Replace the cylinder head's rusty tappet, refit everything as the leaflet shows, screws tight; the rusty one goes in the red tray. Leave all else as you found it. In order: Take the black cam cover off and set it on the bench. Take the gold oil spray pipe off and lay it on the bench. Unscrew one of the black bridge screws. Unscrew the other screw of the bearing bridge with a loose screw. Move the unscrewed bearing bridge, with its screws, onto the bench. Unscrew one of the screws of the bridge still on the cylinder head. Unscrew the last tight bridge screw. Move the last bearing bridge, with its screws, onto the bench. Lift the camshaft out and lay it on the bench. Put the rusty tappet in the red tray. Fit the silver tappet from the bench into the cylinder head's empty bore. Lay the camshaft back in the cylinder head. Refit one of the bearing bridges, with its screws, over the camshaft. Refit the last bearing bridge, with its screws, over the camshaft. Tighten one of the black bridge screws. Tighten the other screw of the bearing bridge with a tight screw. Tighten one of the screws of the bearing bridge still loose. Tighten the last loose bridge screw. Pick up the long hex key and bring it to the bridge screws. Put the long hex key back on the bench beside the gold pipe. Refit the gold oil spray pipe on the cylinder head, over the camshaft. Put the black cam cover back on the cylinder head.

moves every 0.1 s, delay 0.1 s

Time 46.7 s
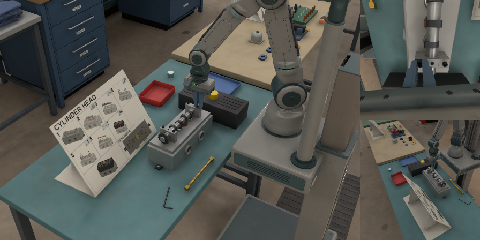C538 R522748592500600500407500538009e578622573

R501500501500442500500
R501500501500442500500
R501500501500441500500
R501500501500441501500
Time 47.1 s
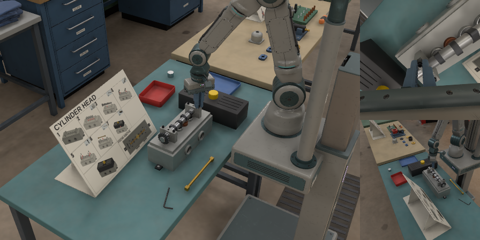C538 R522748592500600500412500452008e579621575

R501500501500441501500
R500500501500441500500
R500500501500441500500
R500500501500441501500
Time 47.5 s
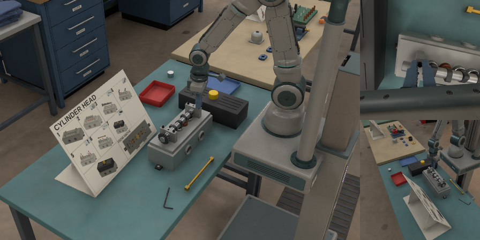C538 R522748593501600500482500402008e579621577

R500500500500441501500
R500500500500441501500
R500500500500441501500
R500500500500442501500e492502504
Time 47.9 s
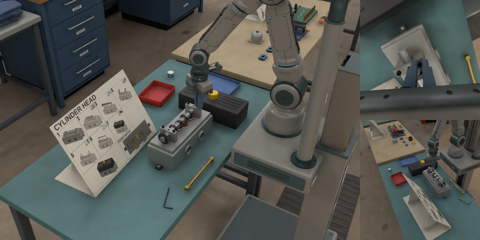C538 R522748593501600500566499425008e580622579

R501500500500442501500
R501500500500441501500
R501500500500441501500
R501500500500441500500
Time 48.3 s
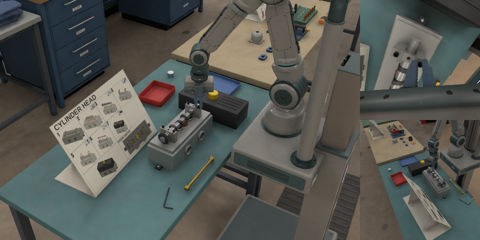C538 R522748593500600500600500504008e580621581

R501500500500449500500
R501500500500491501500
R501500500500535501514
R501500500500555500500
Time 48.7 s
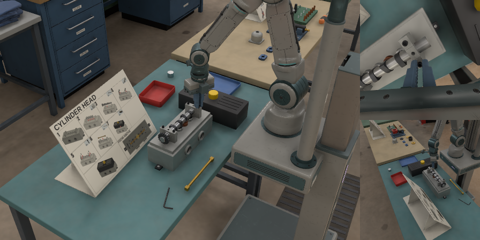C538 R522748593500600500592500540008e581622582

R501500500499559500500
R502501500500559500500
R503501501500558500500
R502500501500558500500
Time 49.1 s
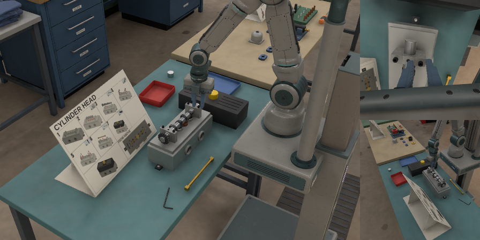C538 R522748592500600500589500455022e580621580

R502499500500559500500
R502499500500559500500
R502499500500559500500
R502500501500559500500
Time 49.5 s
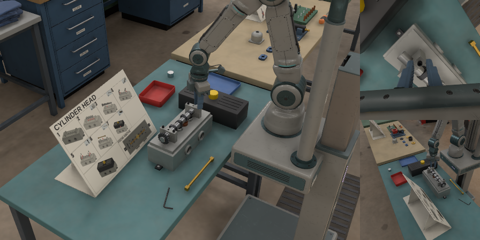C538 R522747592500600500521500402022e580621578

R501500501500559500500
R501501500500559500500
R502501500500559501500
R502501500500558501500
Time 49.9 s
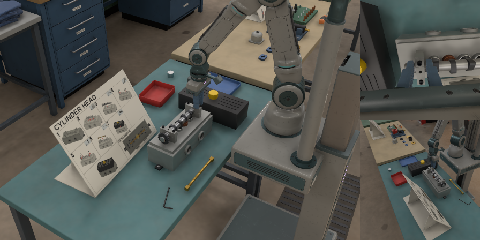C538 R522747593500600500437500423022e579621576

R502500500500558500500
R501500501500559500500
R501500501500559500500
R502501500500559500500
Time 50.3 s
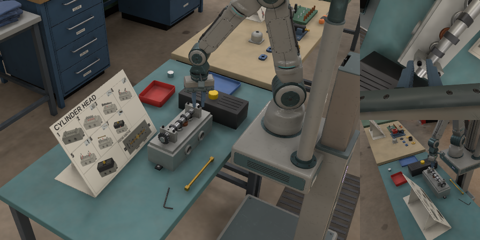C538 R522747593500600500400500500022e579621574

R502501500500559500500
R502501500500559501500
R502501500500559501500
R502502500500558500500
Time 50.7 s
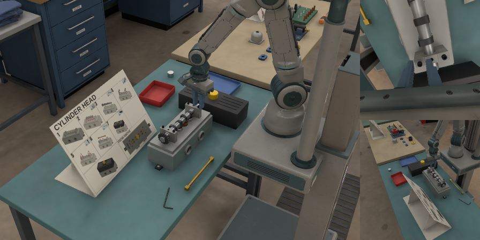C538 R522747593500600500438500578022e578621572

R501502501500554500500
R501501501500534500500
R502500500500512500500
hold
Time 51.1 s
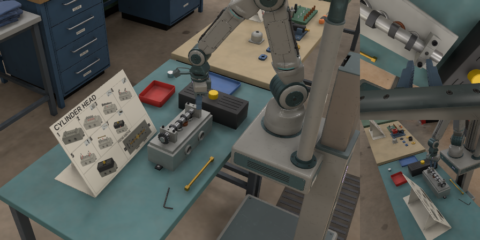C538 R522748593500600500496500600022e577622570

hold
R501501500500475500478
R501500500500451500500
R502500500500442501500
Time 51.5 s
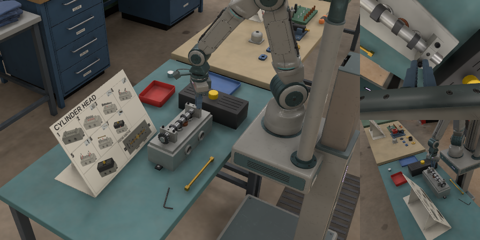C538 R522748593500600500471500596009e577622570

R502500501500441501500
R502500501500441500500
R501500501500441500500
R501500501500441500500
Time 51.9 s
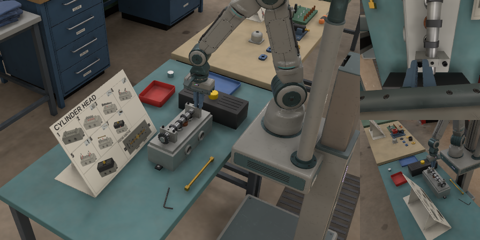C538 R522748592500600500407500538009e578621572

R501500501500441500500
R501500501500441500500
R501500501500441500500
R501500501500442500500
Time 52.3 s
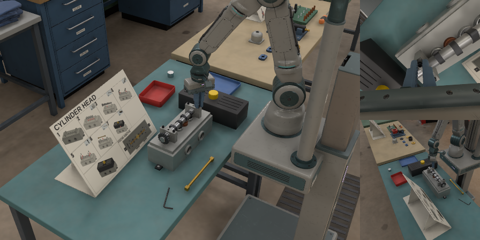C538 R522748592500600500413500451009e579621575

R501500501500442500500
R500500501500441501500
R500500501500441501500
R500500501500441500500
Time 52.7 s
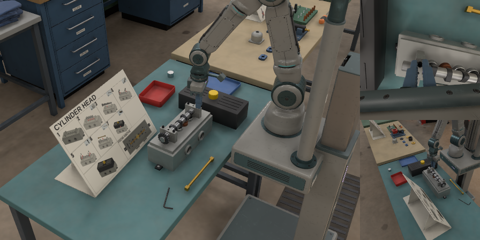C538 R522748593500600500482500402009e580621577

R500500500500441500500
R500500500500441501500
R500500500500441501500
R500500500500441501500
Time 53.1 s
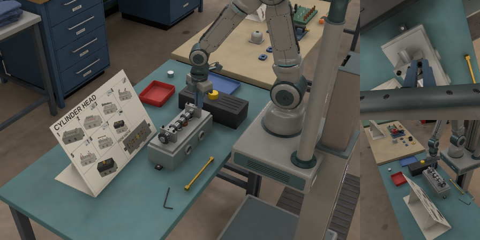C538 R522748593501600500566500425009e580621579

R501500500500441501500
R501500500500441501500
R501500500500442500500
R501499500500442500500
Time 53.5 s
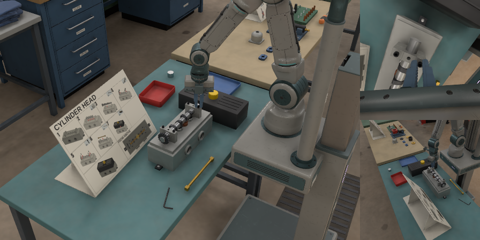C538 R522748593500600500600500504009e581621581

R501499500499441500500e494503507
R501497500499441501500
R501496500500445501500
R501496500500466501500
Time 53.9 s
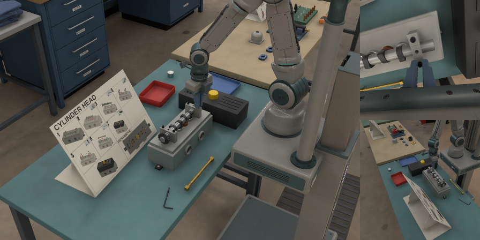C538 R522748593500600500561500579009e582622583

R501496500500488500500
hold
hold
R501498500500525501513
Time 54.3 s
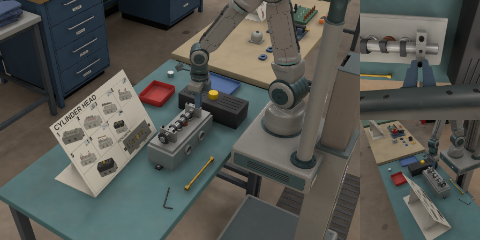C538 R522748593501600500543500590009e582622584

R501500500500550501500
R503501500500559500500
R503502501500559500500
R503500501500559500500
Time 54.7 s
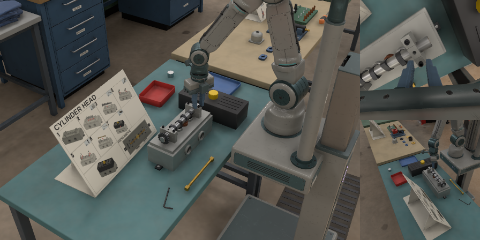C538 R522747592500600500591500541022e581622582

R502499500500559500500
R502499500500558500500
R502500500500558500500
R502501501500559500500
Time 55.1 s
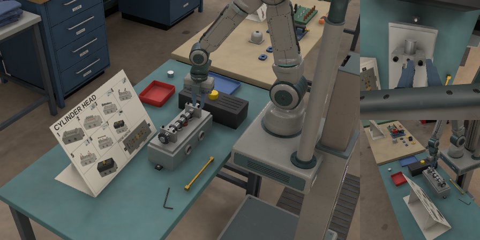C538 R522747592500600500589500455022e581621580

R501501501500559500500
R502502500500559500500
R502502500500555501500
R502501500500534501500
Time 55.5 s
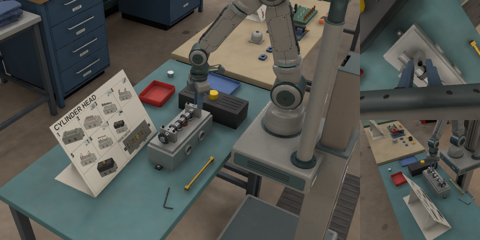C538 R522747593500600500521500402022e580621578

hold
hold
R501500501500500500500
hold
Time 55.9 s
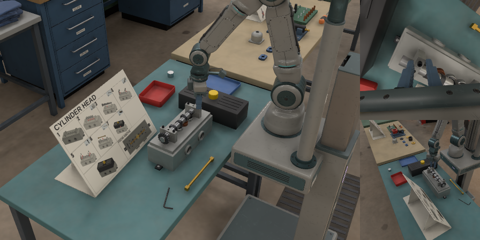C538 R522747593500600500502500400022e580621577

R502501500
R502501500499496500478
R502500500500475500500
R502500500500453500500
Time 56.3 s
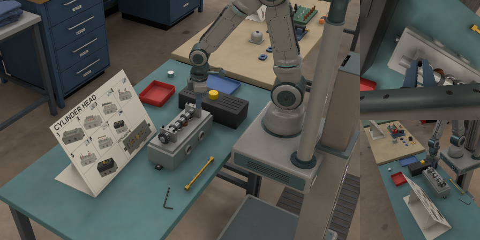C538 R522747593500600500509500400008e580621577

R502500501500443500500
R501500501500441500500
R501500501500441500500
R502500501500441500500
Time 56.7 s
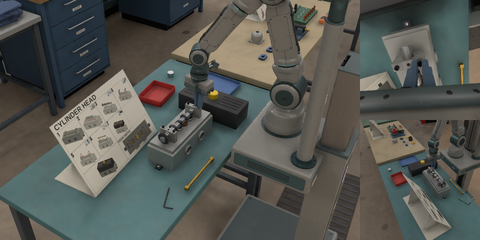C538 R522747593500600500581500441008e580621579

R501500501500441501500
R501500500500442501500
R501500501500442501500
R501499501500441500500
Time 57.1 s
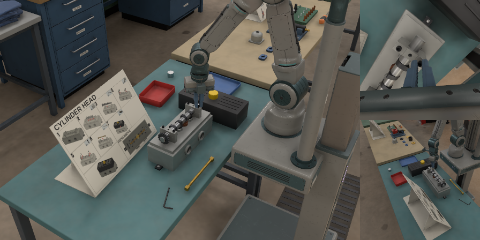C538 R522747592500600500597500525008e581622582

R501498501500441500500
R501497501500445501500
R501498501500466501500
R501499500500488501500
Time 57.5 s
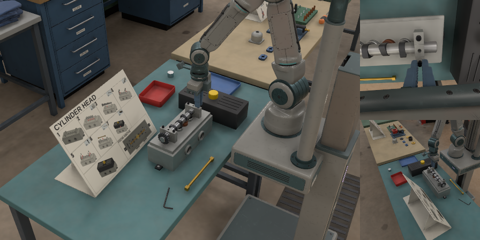C538 R522746593500600500547500588008e582622584

R501500500
hold
R502501501500499500500
R502502501500494500500
R502504501500489500500
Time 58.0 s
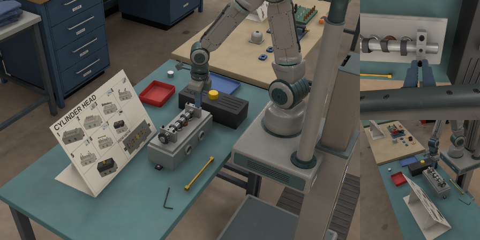C538 R522747593500600500543500590008e583622584

R502503501500487500500
R501501501500487501514
R501500501500487501500
R501500501500487500500e494504517
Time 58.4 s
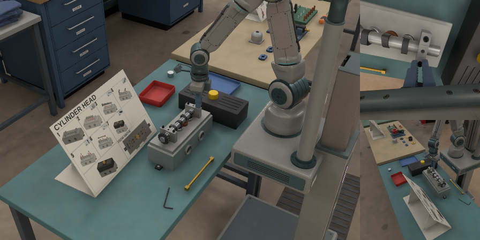C538 R522747593500600500525500597009e582622585

R502500500500492500500
hold
hold
hold
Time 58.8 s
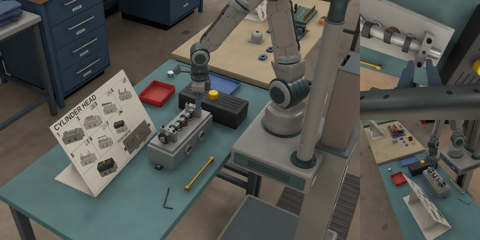C538 R522748593500600500514500599022e583622588

hold
hold
hold
hold
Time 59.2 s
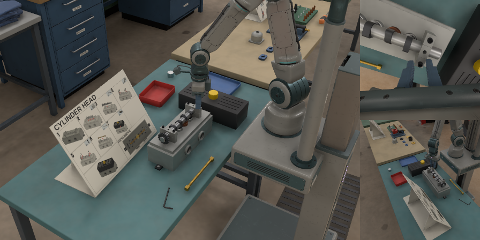C538 R522747593500600500514500599022e583622588

hold
R502500501
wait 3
R503497500500524500500
R503495500500548500500
R502495500500557501500
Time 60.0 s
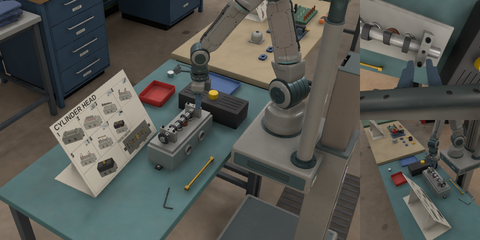C538 R522747593500600500528500596022e583622587

R502496500500558500500
R502498501499558500500
R501499501500558500500
R500500502500558500500
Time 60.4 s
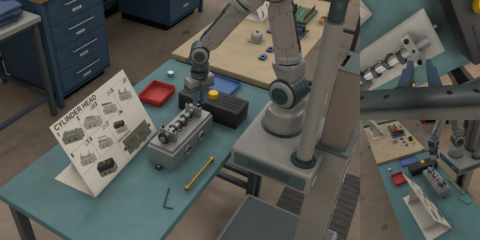C538 R522745593500600500592500540022e583621583

R499500502500557500500
R497501503500557500500
R495501504500558500500
R494500505500558500500
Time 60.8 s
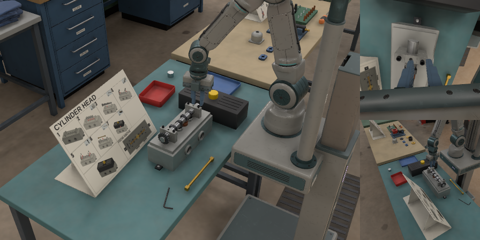C538 R521745594500600500590500456022e582621581

R494500506500558500500
R494500506500558501500
R493501506500558501500
R494501505500558500500
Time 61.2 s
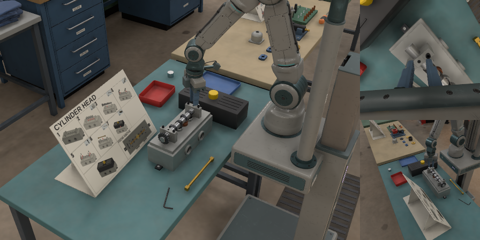C538 R517745596500600500523500403022e579622581

R494500505500558500500
R494500505500558500500
R495501505500558500500
R496501504500557500500
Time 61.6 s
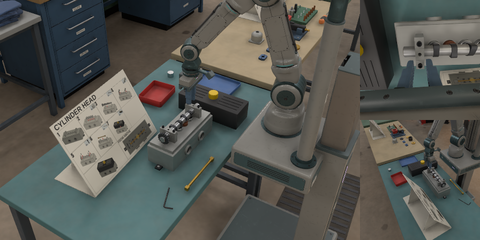C538 R514745598500600500439500420022e575623580

R498500503500557501500
R500500502500558501500
R501501501500558500500
R501503500500558500500
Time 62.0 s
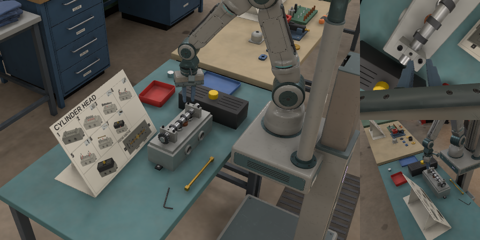C538 R512745599500600500400500495022e573623577

R501504500500558501500
R502505500500558500500
R502505500500558500500
R501505500500558500500
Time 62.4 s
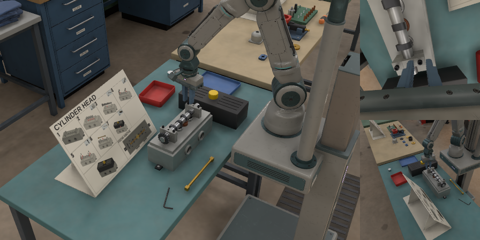C538 R512747599500600500433500574022e571624574

R502505500500554500500
R502503501500533500500
R502501501500511500500
hold
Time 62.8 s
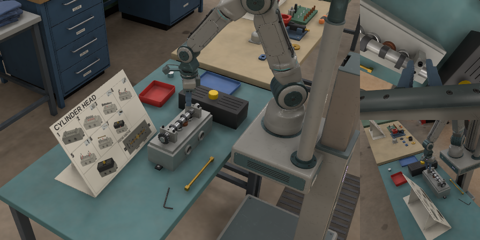C538 R512748599500600500499500600022e568625571

hold
R501501500500475500478
R500501500500450501500
R501501500500442501500
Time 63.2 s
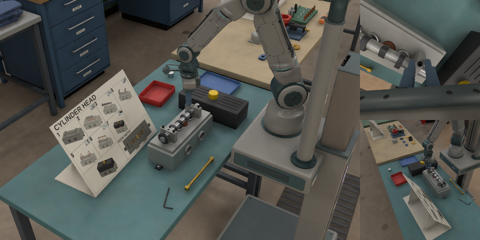C538 R512748599500600500486500599009e568625572

R502501501500442500500
R502501501500441500500
R501501501500441500500
R501501501500441500500
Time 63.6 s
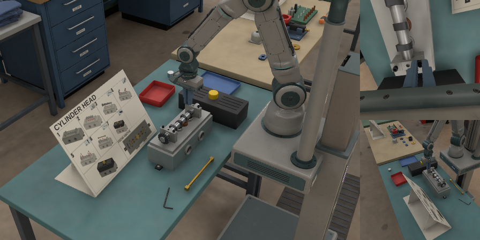C538 R512748599500600500414500551008e570624576

R501501501500441500500
R501501501500441501500
R500501501500441501500
R500501501500442500500
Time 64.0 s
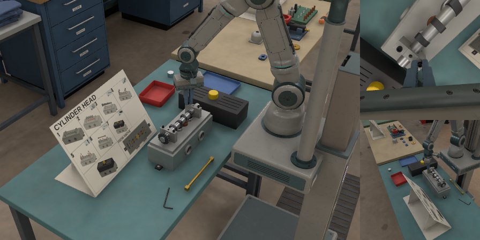C538 R512748599500600500406500465008e571624580

R500501501500442500500
R500501501500441501500
R500501501500441501500
R500501501500441501500
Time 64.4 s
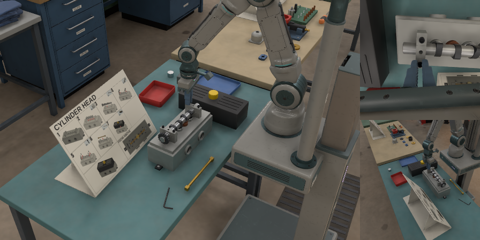C538 R513748599500600500468500405008e572624583

R500501501500441501500
R500501501500441501500
R500501501500441500500
R500500500500442500500
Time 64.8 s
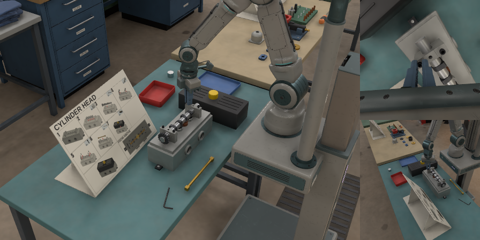C538 R513748599500600500554500416008e574625588

R500500500500442501500e496506519
R500500500500441501500
R500500500500441501500
R500500500500441501500
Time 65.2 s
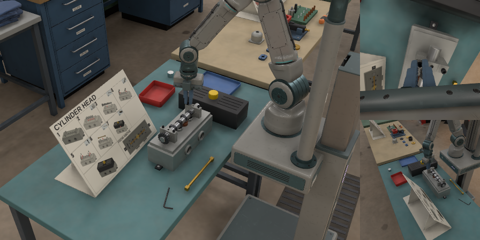C538 R512748599501600500599499489008e575625593

R500500500500449501500
R501500500499491501500
R501500500499535500514
R501500500500555500500
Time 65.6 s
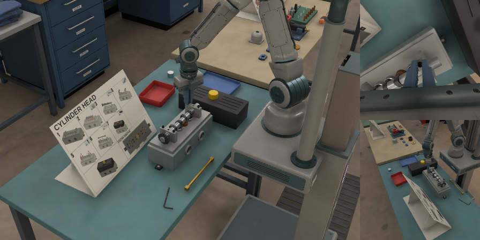C538 R512748599500600500589500545008e577626598

R501500500500559500500
R502501500500560500500
R502501500500559500500
R502500501500559500500
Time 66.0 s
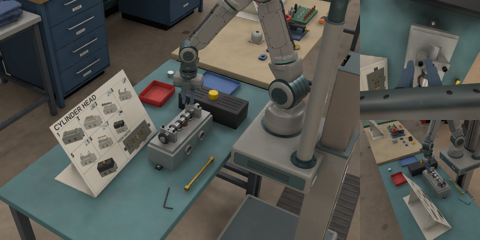C538 R512748599500600500592500461022e575625592

R502499501500559500500
R502499500500559500500
R501499500500558500500
R501499501500558500500
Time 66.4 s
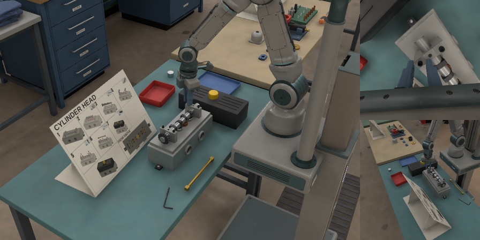C538 R512748599500600500527500404022e573624587

R502500501500559500500
R502501500500559500500
R502501500500558500500
R502500500500558501500
